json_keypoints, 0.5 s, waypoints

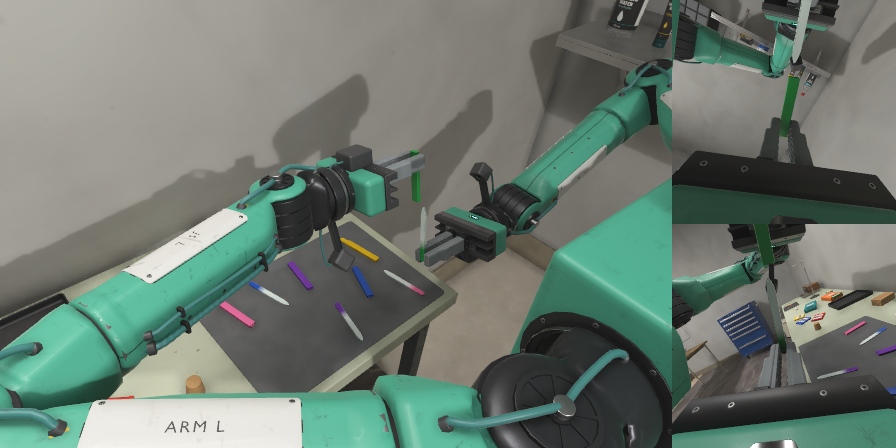R 376 20 150, 0 100 0, 96 0 -27, 8. L 421 43 304, 0 -100 -1, 96 0 -26, 12. Camera 16 495 684, 60 -48 -64, -60 -80 5
{"right": {"points": [376.3, -99.8, 150.4, 362.5, 20.1, 154.1, 389.5, 20.2, 146.5]}, "left": {"points": [421.0, 163.1, 305.4, 436.2, 43.1, 300.3, 405.4, 43.1, 308.6]}}

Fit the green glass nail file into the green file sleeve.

{"right": {"points": [381.0, -93.4, 159.3, 368.3, 26.2, 152.9, 387.6, 26.3, 147.7]}, "left": {"points": [420.4, 163.9, 305.2, 429.9, 44.0, 301.7, 410.6, 43.9, 306.9]}}
